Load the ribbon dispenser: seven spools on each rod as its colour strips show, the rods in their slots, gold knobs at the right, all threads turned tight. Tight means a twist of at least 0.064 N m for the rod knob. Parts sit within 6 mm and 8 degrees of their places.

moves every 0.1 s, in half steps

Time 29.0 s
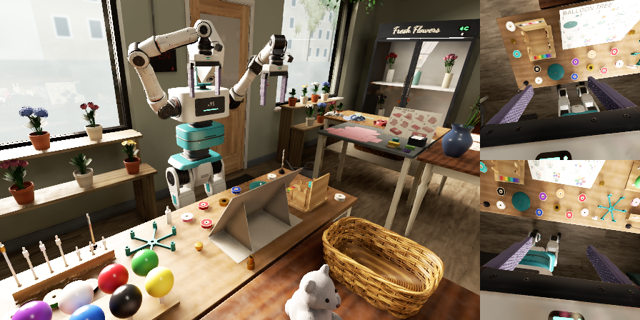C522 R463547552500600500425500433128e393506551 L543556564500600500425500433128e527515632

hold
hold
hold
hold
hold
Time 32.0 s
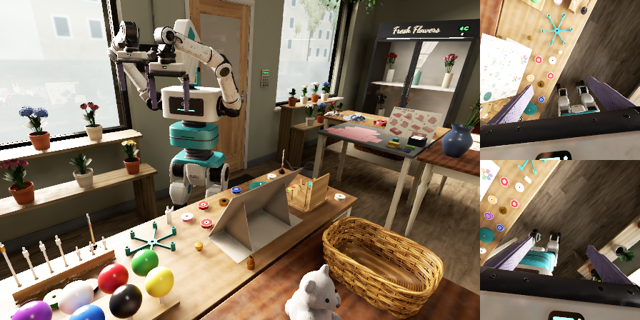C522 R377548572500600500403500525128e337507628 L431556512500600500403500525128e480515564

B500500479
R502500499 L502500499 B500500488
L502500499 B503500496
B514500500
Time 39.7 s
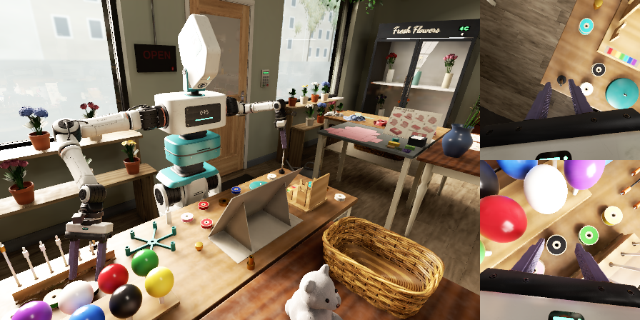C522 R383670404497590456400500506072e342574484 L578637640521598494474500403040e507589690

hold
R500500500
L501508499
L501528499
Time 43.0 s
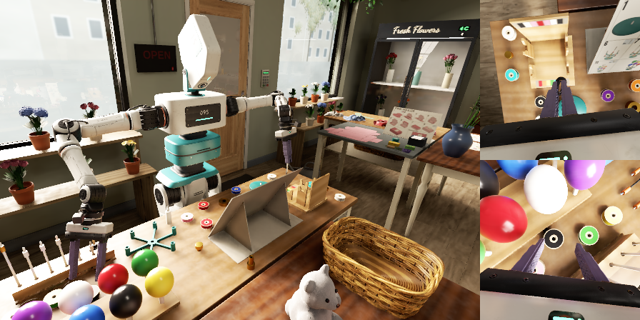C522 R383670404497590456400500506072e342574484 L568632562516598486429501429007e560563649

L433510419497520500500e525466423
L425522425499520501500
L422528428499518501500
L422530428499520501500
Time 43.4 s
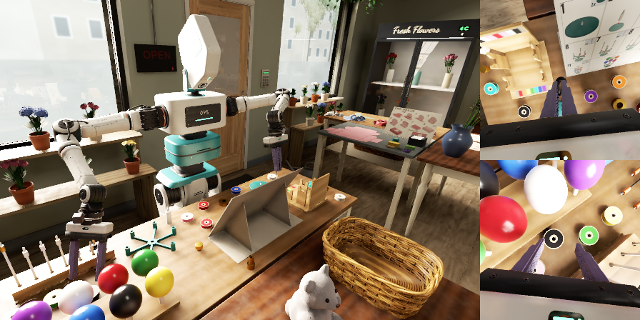C522 R383670404497590456400500506072e342574484 L552637545513598483420501440007e565558629

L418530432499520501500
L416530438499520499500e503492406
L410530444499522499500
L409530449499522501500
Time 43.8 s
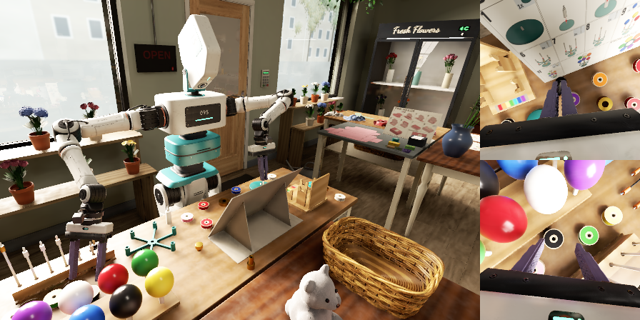C522 R383670404497590456400500506072e342574484 L533644532511598481411501454007e565557607

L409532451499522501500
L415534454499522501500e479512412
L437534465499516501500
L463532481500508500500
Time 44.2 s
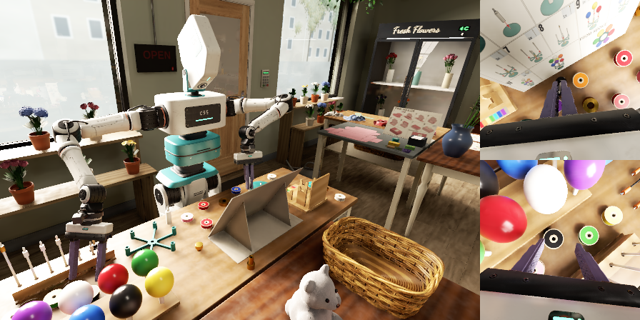C522 R383670404497590456400500506072e342575484 L517652523508598479406501466007e561560589

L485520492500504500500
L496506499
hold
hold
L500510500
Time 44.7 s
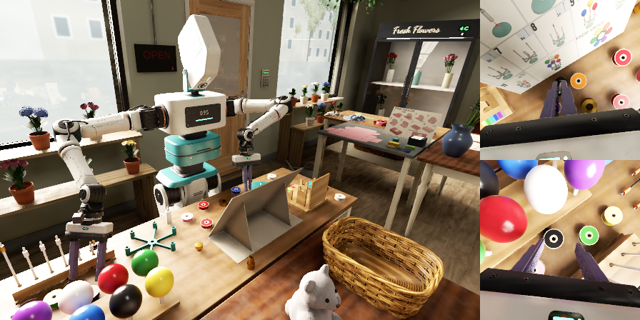C522 R383670404497590456400500506072e342575484 L516653523508598479406501467007e560561586

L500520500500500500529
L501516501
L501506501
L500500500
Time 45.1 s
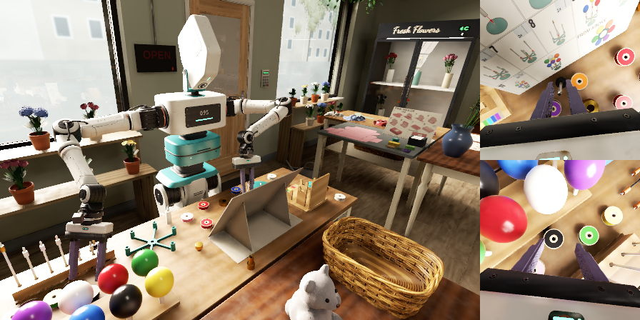C522 R383670404497590456400500506072e342575484 L516656523508598479406501467036e560563586

hold
hold
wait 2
R507498493501488501500 L503474497500498500536
R512496484504472501500 L505446491499496501500
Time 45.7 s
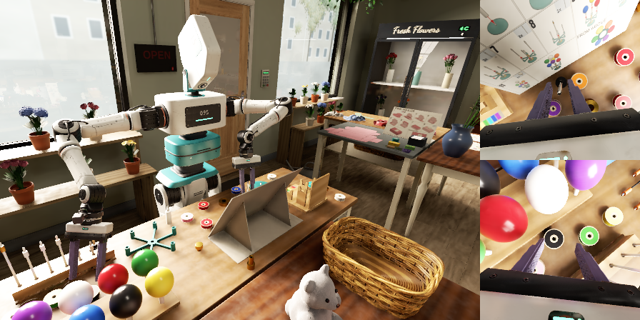C522 R384670403499590457400500503072e342575484 L516654522508598479406500466036e560562586

R516496479506460500500 L514428475500490503500
R517498478507456501500 L524422455503484505500e488458492
R516502479504462501500 L532424437505478507500
R512504487503474500500 L536430433503474505500
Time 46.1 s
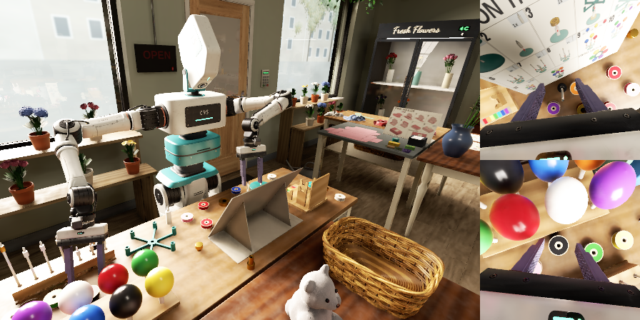C522 R387669399511592462404500473072e345574481 L521638513507598481410498456072e559554585

R505504494501486501500 L544436445503468505500
L551440467503466508500
L551462521503466508500
L548486572502468507500
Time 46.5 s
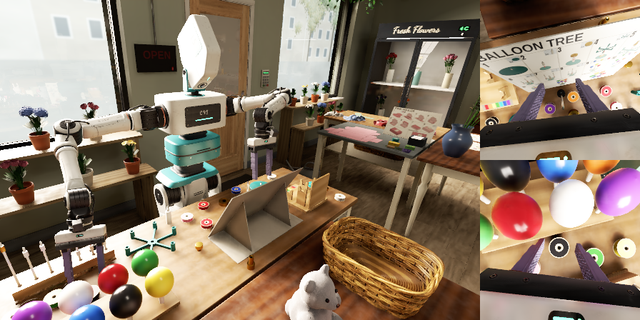C522 R388670398512592464406500467072e346574480 L531626508505599486424495435072e558551586

L547498595502472507500e531496595
L544500598503472505500
L542500597505472507500
L544500598505472507500
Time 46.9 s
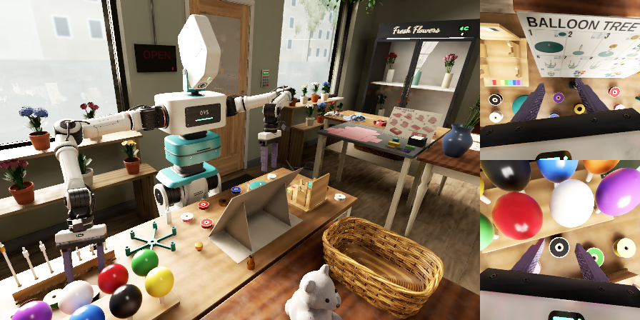C522 R388670398512592463406500467072e345574480 L541625529503599488441492420072e564552607

L547502598505472507500
L545508597505472507500
L538524593505472507500e494524591
L532542590505472507500e488528586
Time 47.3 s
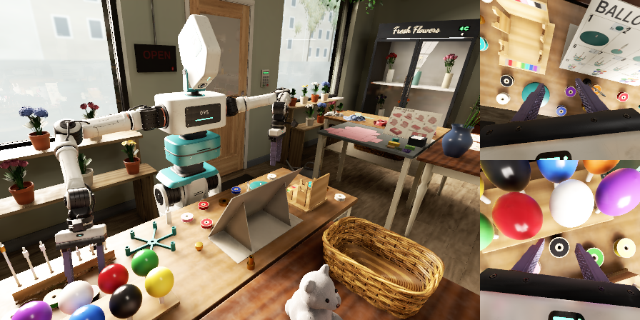C522 R388670398512592463406500467072e345574480 L550628550500600491460491409072e565557630

L526552588505472507500
L522556587505472507500
L521556588505472507500
L521556588505472507500
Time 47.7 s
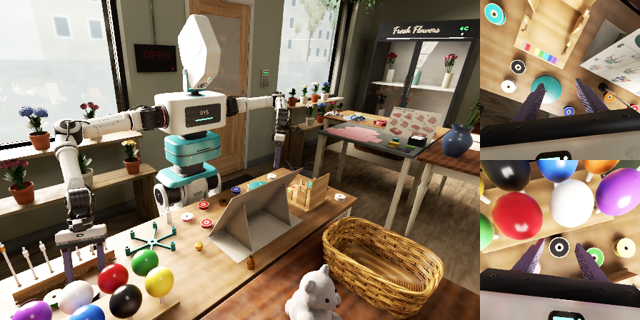C522 R388670398512592463406500467072e345574480 L556639569496600493481492402072e560566649

L519556590505472507500
L518556588506472505500
L511554590506474505500
L505552590505474507500
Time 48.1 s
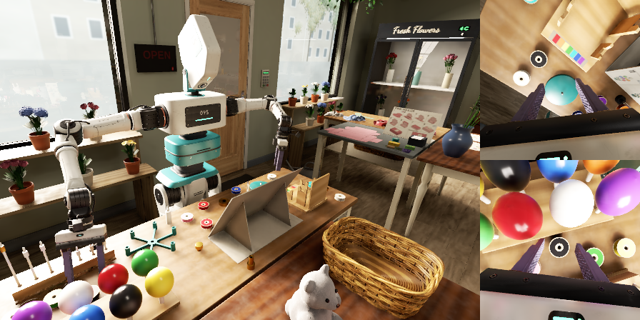C522 R388670398512592463406500467072e345574480 L559652589492600495502495400072e550573665

L500552591503474505500
L497552591503474505500e435524558
L492552590503474505500e434520553
L492550584503474505500e440512543
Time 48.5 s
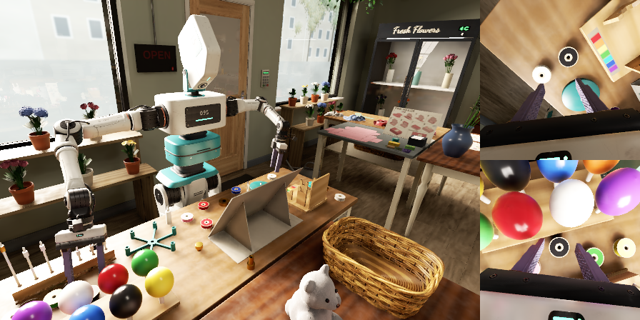C522 R388670398512592463406500467072e345574480 L559663609488599494522497402072e535578678

L492544566504480504500e458510527
L497534543503488503500e477504514
L498518520501494501500e489502506
Le499498501
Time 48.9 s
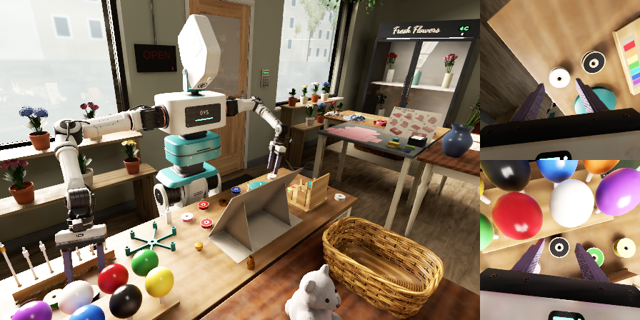C522 R388670398512592463405500467072e345574480 L557671619486599495533500405072e529579683

L500500500
hold
R500504500
R499522501
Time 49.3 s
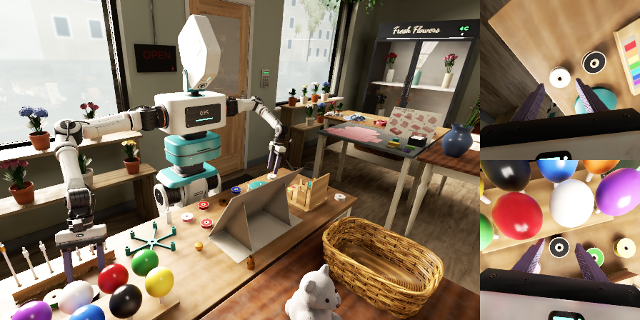C522 R388670398512592463406500467072e345574480 L557671619486599495533500405072e529579683

R499542501499500499500
R500548500
R500542500500500500475
R501528501
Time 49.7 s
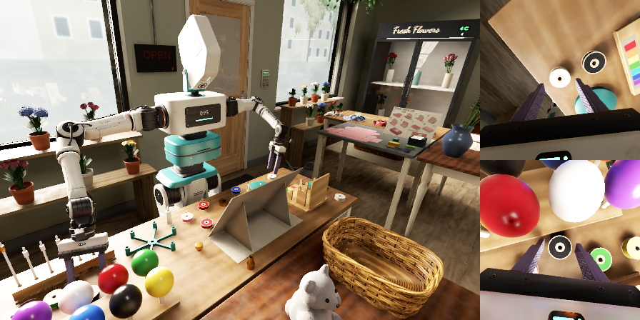C522 R388680398513592463406500467072e349575477 L557671619486599495533500405072e529579683

R499514501
hold
hold
hold
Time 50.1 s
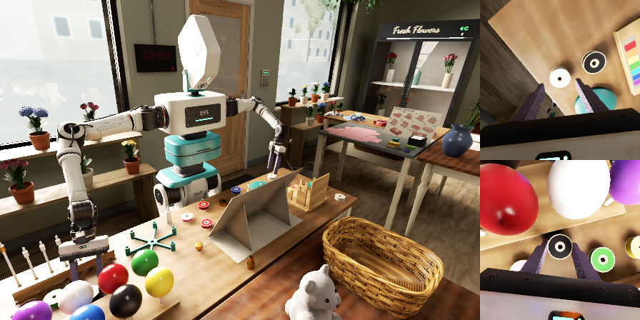C522 R388681398513592463406500467054e350575476 L557671619486599495533500405072e529579683

hold
hold
R509476508
R520456520501496499500
R541456544501490499500
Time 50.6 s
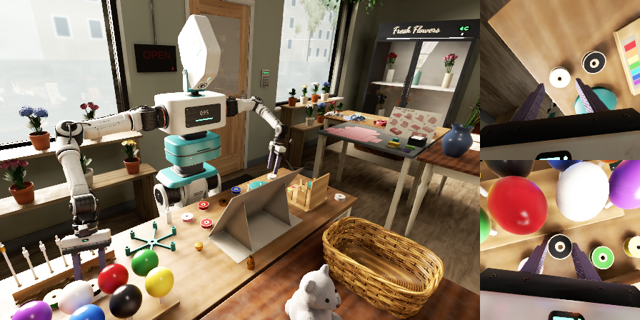C522 R391675401514592464406500465054e347574479 L557671619486599495533500405072e529579683

R562466566500484500500
R571470574500482500500
R571474577500482500500
R572474578501482499500
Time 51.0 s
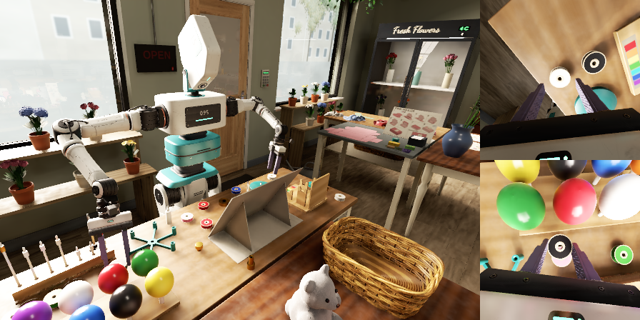C522 R406669418518592465412500453054e342574484 L557671619486599495533500405072e529579683

R572474578501482499500
R572474575503482500500
R575472569501482499500
R580462555500482500500
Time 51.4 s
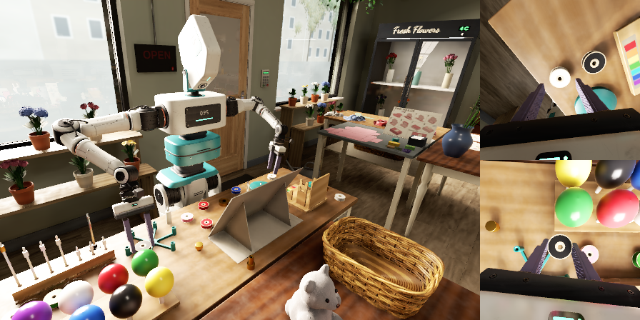C522 R423662433523592468419500442054e342574484 L557671619486599495533500405072e529579683

R580448539500482500500
R575434530503484500500
R571426526503484500500
R568424526500484500500
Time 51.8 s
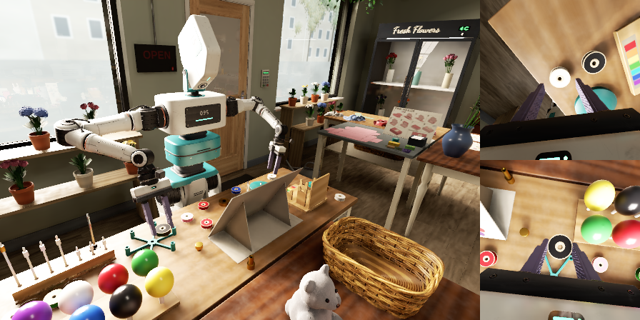C522 R439647440527592472427500432054e348572478 L557671619486599495533500405072e529579683

R570426530500484500500
R574430534500486500500e549472466
R579438538500486500500e555470463
R582456546500486500500
